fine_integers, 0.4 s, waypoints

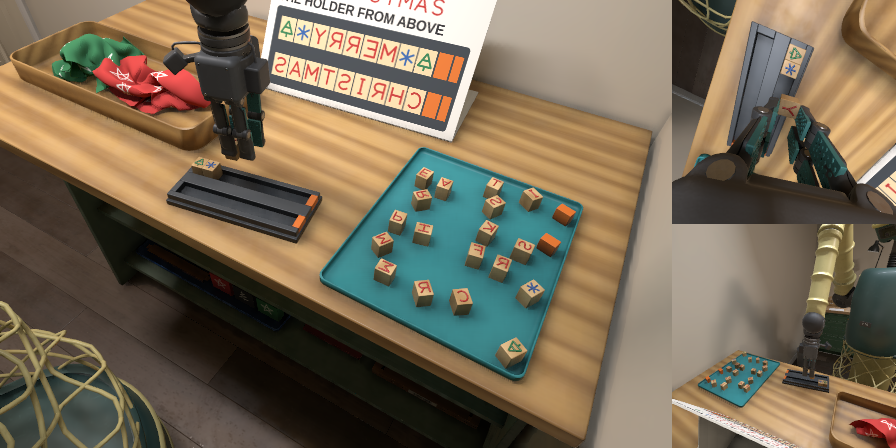R 594 -38 95, 1 0 -100, 77 63 0, 23. Base. Camera 395 -594 523, 38 57 -73, 84 -54 1
59357,-3820,9452,13422,28306,-17,2294,0,0,0

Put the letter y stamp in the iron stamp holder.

57295,-3049,7839,14199,28024,-3,1719,4,1,3
